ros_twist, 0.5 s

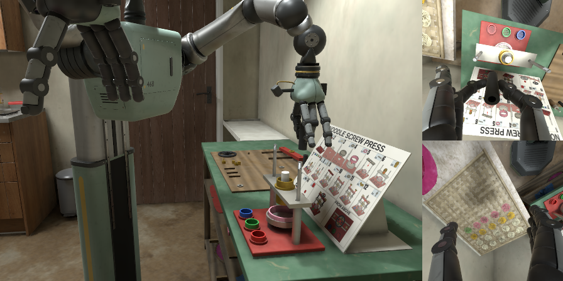R 376 -547 439, 0 0 -100, 0 100 0, 126, tips 0 -75 145, 23 74 147, 0 74 147, -23 74 147. L 573 -15 300, -1 1 -100, -59 81 1, 16, tips 0 17 144, 23 -84 143, 0 -16 145, -23 -79 145. Base. Camera 677 -848 469, -39 89 -22, 92 40 -1

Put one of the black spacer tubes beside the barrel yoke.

right_twist: {linear: {x: 0.000, y: 0.001, z: 0.000}, angular: {x: 0.00, y: 0.00, z: 0.00}}
right_gripper: {position: 0.126}
right_thumb: {thumb_x: 0.000, thumb_y: 0.000, thumb_z: 0.000}
right_index: {index_x: 0.000, index_y: 0.000, index_z: 0.000}
right_middle: {middle_x: 0.000, middle_y: 0.000, middle_z: 0.000}
right_ring: {ring_x: 0.000, ring_y: 0.000, ring_z: 0.000}
left_twist: {linear: {x: 0.019, y: -0.090, z: 0.001}, angular: {x: 0.00, y: 0.00, z: 0.00}}
left_gripper: {position: 0.001}
left_thumb: {thumb_x: 0.000, thumb_y: 0.000, thumb_z: 0.000}
left_index: {index_x: 0.000, index_y: 0.000, index_z: 0.000}
left_middle: {middle_x: 0.000, middle_y: 0.000, middle_z: 0.000}
left_ring: {ring_x: 0.000, ring_y: 0.000, ring_z: 0.000}
cmd_vel: {linear: {x: 0.000, y: 0.000}, angular: {z: 0.000}}
